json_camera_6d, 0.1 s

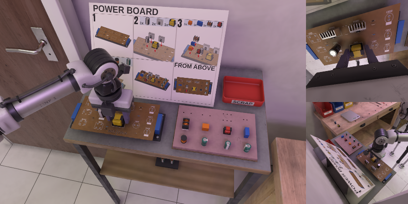R -107 48 742, 6 59 81, 98 13 -16, 46. Camera 675, -6 -59 -80
{"arm": {"position": [-0.107, 0.048, 0.742], "rotation": [0.196, -0.801, 0.566, 0.979, 0.125, -0.162], "gripper": 0.046}}

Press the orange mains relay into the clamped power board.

{"arm": {"position": [-0.107, 0.033, 0.722], "rotation": [0.196, -0.800, 0.567, 0.979, 0.125, -0.162], "gripper": 0.046}}
